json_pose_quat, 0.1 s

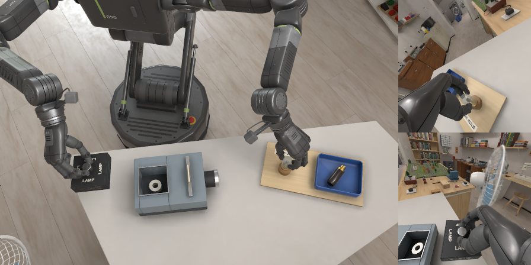R 665 62 190, 11 52 -85, 99 -13 6, 17, tips 15 29 124, 24 61 125, 6 60 125, -10 43 56, -22 42 51. L 512 592 76, 0 0 -100, -50 -86 0, 18, tips 16 -30 124, 24 -64 125, 6 -64 125, -10 -40 63, -21 -39 57. Camera 969 454 1067, -45 -12 -88, -17 98 -4
{"right": {"position": [0.665, 0.062, 0.190], "rotation": [0.162, -0.717, -0.640, -0.224], "gripper": 0.017, "thumb": [0.015, 0.029, 0.124], "index": [0.024, 0.061, 0.125], "middle": [0.006, 0.060, 0.125], "ring": [-0.010, 0.043, 0.056], "little": [-0.022, 0.042, 0.051]}, "left": {"position": [0.512, 0.592, 0.076], "rotation": [0.001, -0.965, 0.262, -0.001], "gripper": 0.018, "thumb": [0.016, -0.030, 0.124], "index": [0.024, -0.064, 0.125], "middle": [0.006, -0.064, 0.125], "ring": [-0.010, -0.040, 0.063], "little": [-0.021, -0.039, 0.057]}}

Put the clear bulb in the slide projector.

{"right": {"rotation": [0.161, -0.716, -0.641, -0.225], "gripper": 0.002, "thumb": [0.017, 0.044, 0.119], "index": [0.022, 0.051, 0.122], "middle": [0.007, 0.056, 0.124], "ring": [-0.011, 0.043, 0.056]}, "left": {"position": [0.511, 0.592, 0.090], "gripper": 0.003, "thumb": [0.017, -0.046, 0.119], "index": [0.023, -0.055, 0.123], "middle": [0.005, -0.055, 0.122], "ring": [-0.010, -0.040, 0.061], "little": [-0.020, -0.039, 0.054]}}
